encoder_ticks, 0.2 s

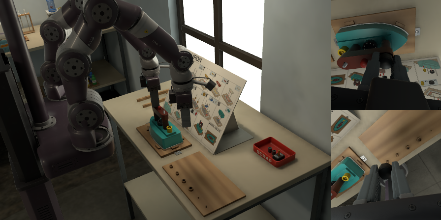R joints 14 0 26 113 0 41 -166, 359 -263 1025, 1 0 -100, -46 -89 0, 23. L joints -32 13 28 101 0 37 -167, 368 0 975, 0 0 -100, 32 95 0, 24. Torso joints 718. Base. Camera -113 -1151 1664, 36 79 -51, 88 -46 -10
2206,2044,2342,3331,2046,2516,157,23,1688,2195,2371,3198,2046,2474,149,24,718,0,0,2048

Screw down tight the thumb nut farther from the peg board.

2207,2044,2342,3331,2046,2516,156,0,1689,2196,2371,3197,2047,2475,188,39,718,0,0,2048
